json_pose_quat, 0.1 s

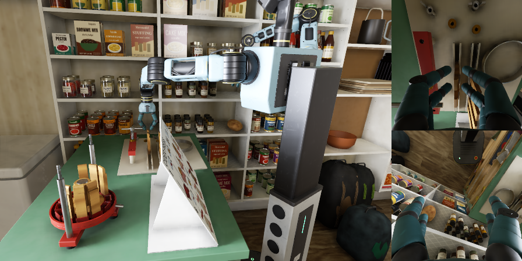R 376 -167 358, 0 0 -100, 0 100 0, 112, tips 19 -66 131, 19 66 131, -19 66 131, -19 -66 131. L 579 321 132, -1 0 -100, -41 -91 0, 18, tips 19 17 131, 19 -17 131, -19 -17 131, -19 17 131. Base. Camera -519 825 507, 76 -57 -31, -59 -81 3
{"right": {"position": [0.376, -0.167, 0.358], "rotation": [0.001, 0.000, -1.000, 0.000], "gripper": 0.112, "thumb": [0.019, -0.066, 0.131], "index": [0.019, 0.066, 0.131], "middle": [-0.019, 0.066, 0.131], "ring": [-0.019, -0.066, 0.131]}, "left": {"position": [0.579, 0.321, 0.132], "rotation": [0.001, 0.978, -0.208, -0.003], "gripper": 0.018, "thumb": [0.019, 0.017, 0.131], "index": [0.019, -0.017, 0.131], "middle": [-0.019, -0.017, 0.131], "ring": [-0.019, 0.017, 0.131]}, "base": [0.000, 0.000, 0.000]}

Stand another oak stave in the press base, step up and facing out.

{"left": {"position": [0.581, 0.322, 0.119], "rotation": [0.003, 0.978, -0.208, 0.000], "gripper": 0.008, "thumb": [0.019, 0.011, 0.130], "index": [0.019, -0.013, 0.131], "middle": [-0.019, -0.013, 0.131], "ring": [-0.019, 0.013, 0.131]}}
